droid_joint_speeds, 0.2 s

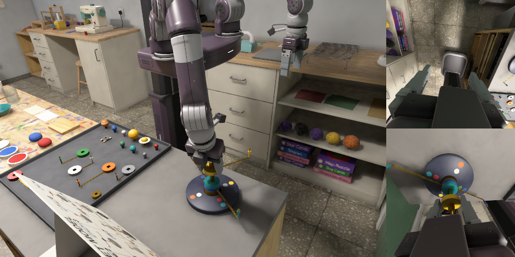R joints 35 60 12 87 19 38 22, 395 -372 118, -9 31 -95, -96 -27 0, 47. L joints -12 14 28 106 0 31 12, 397 118 283, 0 0 -100, 0 -100 0, 94. Torso joints 828. Base. Camera 784 -838 621, -60 62 -51, 74 67 -6

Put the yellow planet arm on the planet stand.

[0.00, 0.27, 0.04, -0.21, 0.05, -0.10, -0.06, 0.60, 0.00, 0.00, 0.00, 0.00, 0.00, 0.00, 0.00, 0.00, 0.000, 0.000, 0.000, 0.00]
